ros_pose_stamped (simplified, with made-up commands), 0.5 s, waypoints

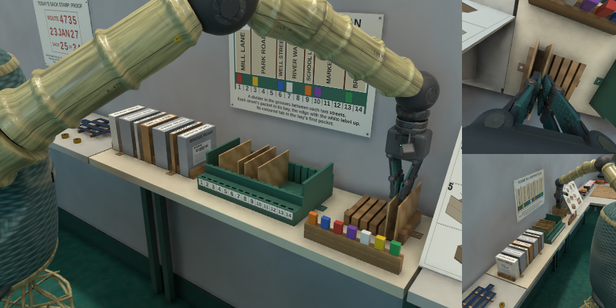R 941 -279 103, -1 0 -100, -51 86 0, 7. Base. Camera 294 -976 585, 30 87 -40, 94 -33 -3
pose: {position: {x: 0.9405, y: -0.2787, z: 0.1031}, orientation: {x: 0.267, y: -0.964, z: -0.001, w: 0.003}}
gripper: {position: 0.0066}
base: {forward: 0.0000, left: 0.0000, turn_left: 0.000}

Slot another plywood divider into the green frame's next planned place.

pose: {position: {x: 0.9416, y: -0.2785, z: 0.1117}, orientation: {x: 0.267, y: -0.964, z: -0.001, w: 0.002}}
gripper: {position: 0.0000}
